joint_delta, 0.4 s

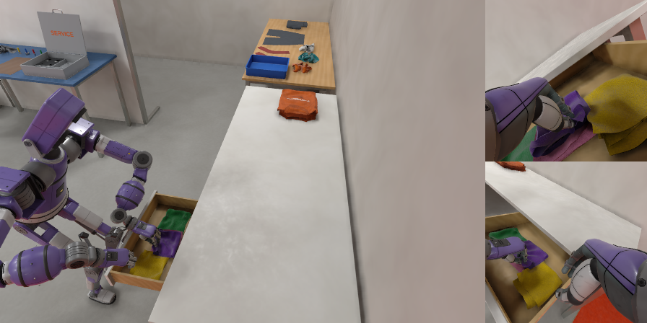R joints 116 78 -94 113 -87 45 -166, 482 -249 898, -14 23 -96, 92 40 -4, 30, tips 15 24 124, 21 69 125, 4 69 125, -13 70 122. L joints 97 11 -112 100 7 -85 112, 500 -58 734, 30 -1 -95, -95 0 -30, 0, tips 15 -40 125, 22 -52 126, 3 -48 126, -13 -47 122. Torso joints 372. Base. Camera 1045 -749 1956, -13 74 -66, 98 19 2

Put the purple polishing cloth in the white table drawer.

R499500499500499499500501t500499501i500500500m500501500r500500500 L515497503503516499497500t504460478i496523488m503512493 B500500500
